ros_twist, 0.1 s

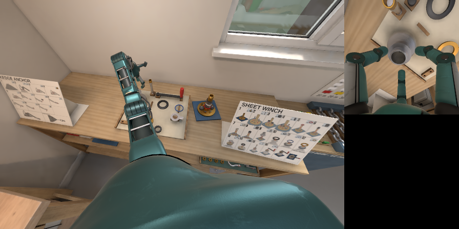R 739 -3 186, 11 -5 -99, -94 32 -12, 64, tips 0 -40 153, 35 20 153, -35 20 152. Base. Camera 97 -23 704, 53 -19 -83, -33 -94 0

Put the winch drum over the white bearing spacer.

twist: {linear: {x: 0.016, y: 0.045, z: -0.077}, angular: {x: -0.01, y: -0.07, z: 0.18}}
gripper: {position: 0.064}
thumb: {thumb_x: 0.000, thumb_y: 0.000, thumb_z: 0.000}
index: {index_x: 0.000, index_y: 0.000, index_z: 0.000}
middle: {middle_x: 0.000, middle_y: 0.000, middle_z: 0.000}
cmd_vel: {linear: {x: 0.000, y: 0.000}, angular: {z: 0.00}}
